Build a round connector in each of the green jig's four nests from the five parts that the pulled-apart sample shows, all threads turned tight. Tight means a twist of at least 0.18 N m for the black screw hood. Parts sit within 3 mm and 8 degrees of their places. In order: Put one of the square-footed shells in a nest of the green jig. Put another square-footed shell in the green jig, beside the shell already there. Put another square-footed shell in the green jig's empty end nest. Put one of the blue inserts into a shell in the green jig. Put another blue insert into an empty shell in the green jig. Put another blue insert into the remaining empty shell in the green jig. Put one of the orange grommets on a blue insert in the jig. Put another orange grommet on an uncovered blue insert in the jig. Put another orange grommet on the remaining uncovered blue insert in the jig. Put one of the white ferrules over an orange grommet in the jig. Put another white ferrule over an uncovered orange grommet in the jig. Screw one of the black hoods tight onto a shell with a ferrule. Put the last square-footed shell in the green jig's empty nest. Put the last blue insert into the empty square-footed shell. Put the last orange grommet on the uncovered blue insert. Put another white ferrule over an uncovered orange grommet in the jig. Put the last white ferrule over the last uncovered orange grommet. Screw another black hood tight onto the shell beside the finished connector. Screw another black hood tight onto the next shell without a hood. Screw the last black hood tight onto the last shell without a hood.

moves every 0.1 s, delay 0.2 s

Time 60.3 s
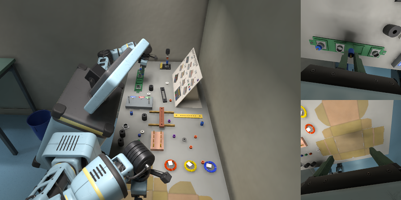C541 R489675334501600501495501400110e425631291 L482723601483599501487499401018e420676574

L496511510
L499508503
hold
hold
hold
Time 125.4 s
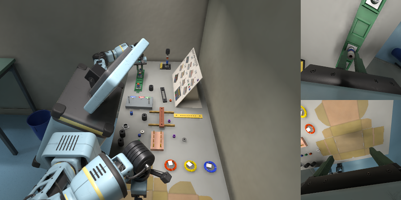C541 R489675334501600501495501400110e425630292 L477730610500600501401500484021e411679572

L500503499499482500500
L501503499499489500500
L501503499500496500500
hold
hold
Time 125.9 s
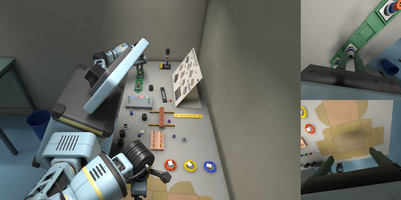C541 R489675334501600501495501400110e425630292 L477730610500600500410500457021e411680572

L501503499499492499500
L501503500499484499500
L501503500499481500500e500505499
L500501500500481500500
L500500500500481500500
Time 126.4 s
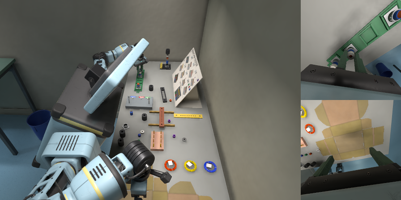C541 R489675334501600501495501400110e425631292 L478730610500600500420500440021e411680572

L500500500500481500500
L500500500500481500500
L500500500500482500500
L500500500500482500500
L501500500500481500500
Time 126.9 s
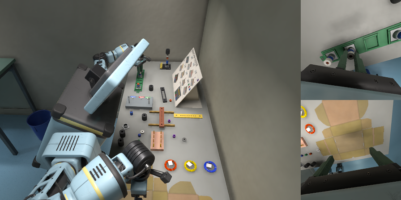C541 R489675334501600501495501400110e425631292 L478730610500600500443500418021e411681572

L500500500500481500500e502505500
L500500500500483500500
L500500500500497499500
L500500500500512500500
L500500500500518500500
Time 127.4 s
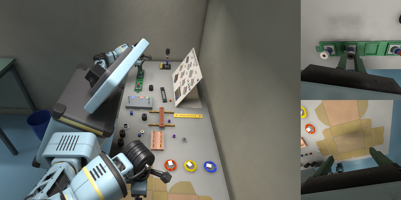C541 R489675334501600501495501400110e425631292 L478731610500600500469500405021e412682572

L500500500500519500500
L500500499500519500500
L500500499500520500500
L500500500500520500500
L500500500500519500500e501503500
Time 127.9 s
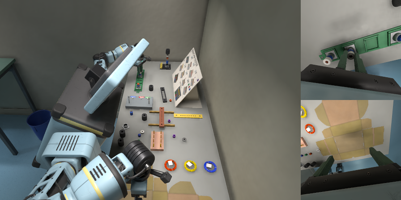C541 R489675334501600501495501400110e425631292 L478730610500600500441500419021e411681572

L500500500500519500500
L500500500500519500500
L500500500500519500500
L500500500500517500500
L500500500500511500500
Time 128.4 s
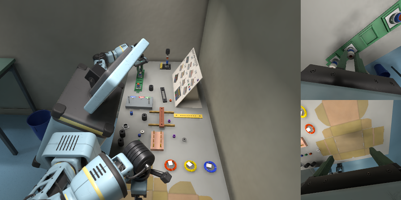C541 R489675334501600501495501400110e425631292 L478730610500600500416500446021e411681572

hold
hold
L500506500
L500510499
L500509499
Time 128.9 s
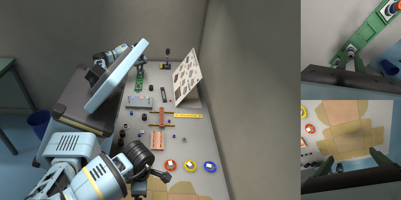C541 R489675334501600501495501400110e425631292 L478731610500600500410500457021e411680572

hold
hold
L500504500
L500501500499500501512
hold
hold
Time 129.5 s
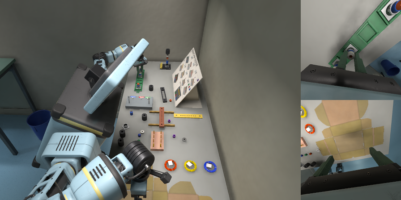C541 R489675334501600501495501400110e425631292 L478732610500600500409500457030e411680572

hold
L499498499500499500500
L500492499500497500500
L502487496500494500516e501502500
L507488487500491500500e501502500
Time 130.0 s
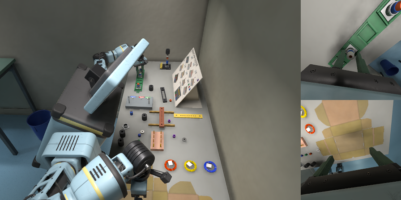C541 R489675334501600501495501400110e425631292 L478731610499600500410500456033e411680572

L512491477500488499500e501503500
L517495469500485500500
L520498464500484500500
L521499461500483500500
L520500461499482500500
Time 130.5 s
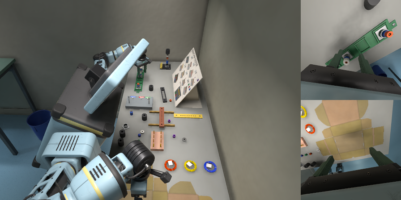C541 R489675334501600501495501400110e425631292 L484726599500600500421500438049e412681572

L520500461499483500500e511500502
L521501461500483500500
L520502464500483500500
L517504467499484500500
L514507473499487499500
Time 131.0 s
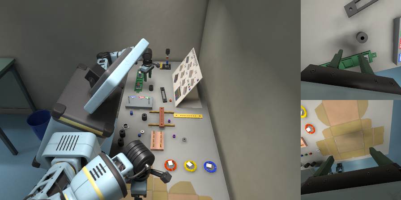C541 R489675334501600501495501400110e425630292 L495726578500600501445501417049e418679573

L510512481499490499500
L505518490
L502522497500498500500
L500520500
L500515500
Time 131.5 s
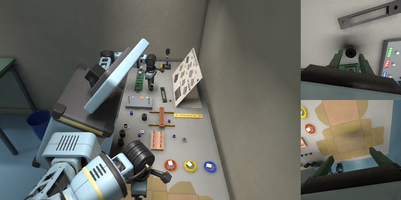C541 R489675334501600501495501400110e425631292 L500733567500600500461500408049e424677574

L500508500
hold
hold
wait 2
L500500501500500500481
hold
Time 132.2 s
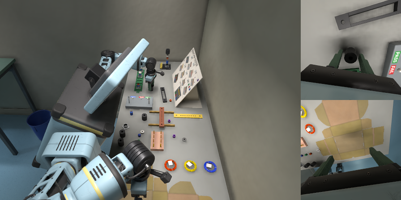C541 R489675334501600501495501400110e425631292 L501738567500600500461500408049e424676574

hold
hold
L500498500
L499489500500500500496e499505499
L499479501500499500500
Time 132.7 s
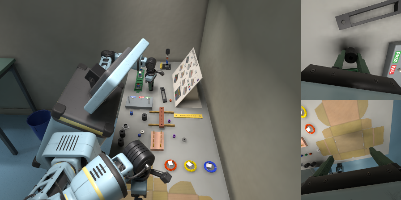C541 R489675334501600501495501400110e425631292 L501738568500600500461500408034e424676574

L499473503500495500500
L498472507500491500500
L496474513500489500500
L493479520500489501500
L491485527500488501500
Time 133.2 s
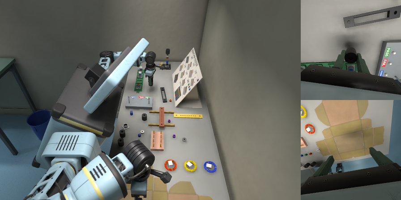C541 R489675334501600501495501400110e425630292 L499725571500600500472500404034e423677574

L489489532500486500500
L486494538500485500500e493504499
L485498544500484500500e494505499
L484499547501483500500e495504499
L484499548501482500500e499500500
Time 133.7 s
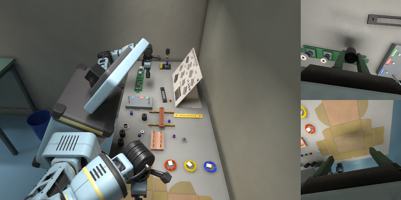C541 R489675334501600501495501400110e425631292 L494720587500600499495499400034e420678573

L484500548501482500500e501499500
L484500548501482500500e506499501
L484500548501483500500e508497501
L485501545501484500500
L487502539501486500500
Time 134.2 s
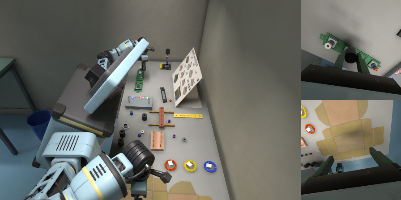C541 R489675334501600501495501400110e425631292 L485720613500600499528499404034e420679573

L490502532501488500500
L493505522501492500500
L496506513501491500500
L498505506500475500500
L501502501500456500500
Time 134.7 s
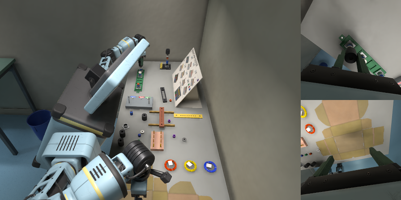C541 R489675334501600501495501400110e425631292 L478721630500600500549499413034e426675574

L501500500500447500500
L501499500500445500500e501503499
L500500500500444500500
L500500500500445499500
L500499500501445499500
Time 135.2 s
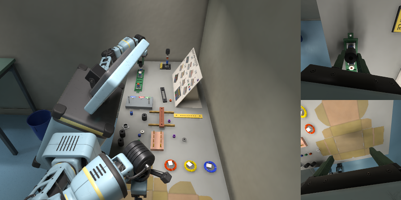C541 R489675334501600501495501400110e425631292 L478722631500600500598500480034e427675574

L500500500500445500500
L500500500500445500500e502502499
L500500500500444500500
L500500500500444499500
L499501500500445500500
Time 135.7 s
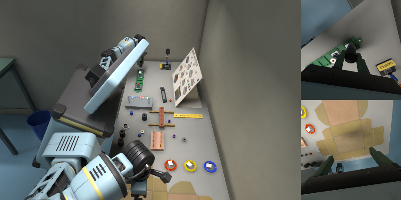C541 R489675334501600501495501400110e425631292 L478722631500600500567500574034e427676574

L500500500500445500500
L501499500500447500500e501503499
L501499500501459499500
L500500500501474500500
L499500500500487500500
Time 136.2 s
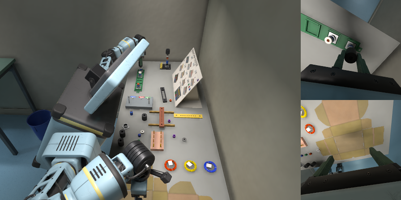C541 R489675334501600501495501400110e425631292 L479722631500600500474500597034e427676574

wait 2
L500500500500500500500
hold
L500503498
L500505496
L500505497
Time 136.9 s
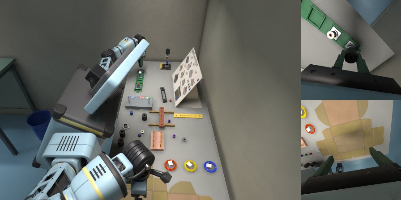C541 R489675334501600501495501400110e425631292 L478722631500600500458500591034e427676574

L500504499
L500505500
L500506500
L500508500
L500509501
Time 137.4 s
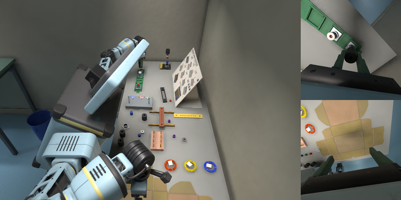C541 R489675334501600501495501400110e425631292 L478725630500600500458500591034e425677574

L499511500
L500511500
L500511500
L500510500500504500500
L500506500500523500500
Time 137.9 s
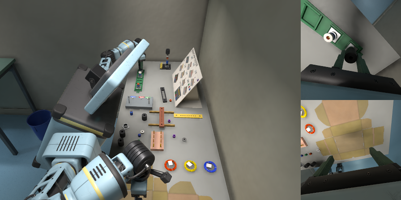C541 R489675334501600501495501400110e425631292 L478730630500600500458500591034e425677574

L500504499499543501500e501502499
L500503499499553500500e500502500
L500503499499556500500
L500503499499557500500
L500503499499556500500e500502500
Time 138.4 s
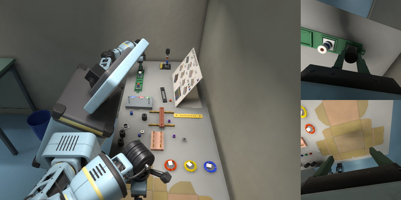C541 R489675334501600501495501400110e425631292 L478732630500600501520499598034e425677574

L500503499499556500500
L500502499499556500500
L500502499499556500500
L500502499499556500500e501501501
L500502498499557500500
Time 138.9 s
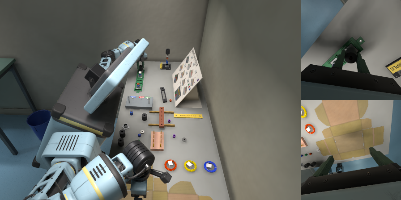C541 R489675334501600501495501400110e425630292 L478732630500600501591500542034e425677574

L500502498499556500500
L500502498499556501500
L500502498499557501500e501501500
L500502498499557501500
L500502498498556501500
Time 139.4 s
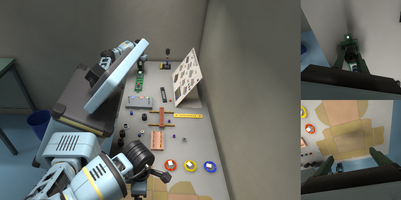C541 R489675334501600501495501400110e425631292 L478732630500600501582500443034e425677574

L500502498498556501500
L500502498499556501500e502503500
L500502498499556501500
L500502498499556501500
L500502498499557501500
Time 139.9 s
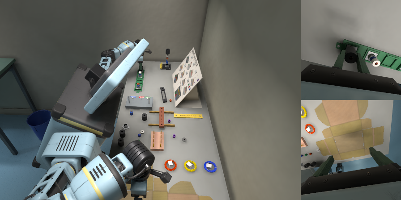C541 R489675334501600501495501400110e425631292 L479732630501600501493501400034e425677574

L500502498500557501500
L500502498500556501500
L499503499500556501500e500502500
L500503499499556501500
L500503499499555501500
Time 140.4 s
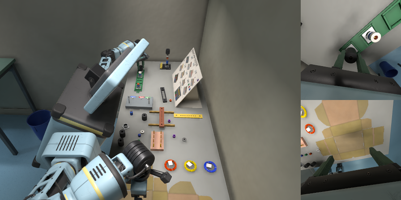C541 R489675334501600501495501400110e425631292 L479732630501600501410501456034e425676574

L500503499500551501500
L500503499500544501500
L500503499500526501500e499502499
hold
L500503499500502500500
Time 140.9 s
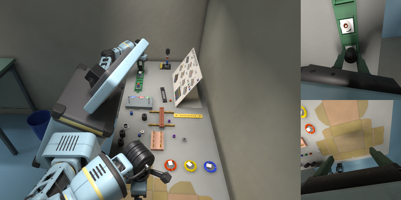C541 R489675334501600501495501400110e425631292 L478732630500600500414500551034e426676574

hold
hold
L500503499499477500510
L500503499499454500500
L500501500500445500500e501502500
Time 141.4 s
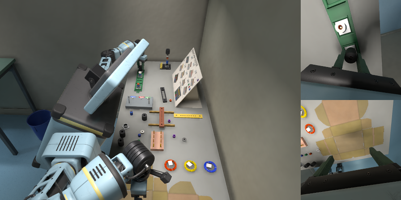C541 R489675334501600501495501400110e425631292 L478732630500600501414500551036e425676574

L500499500500445500500
L500499500500445500500
L500500500500444500500
L500500500500444500500e500502499
L500500500500445500500
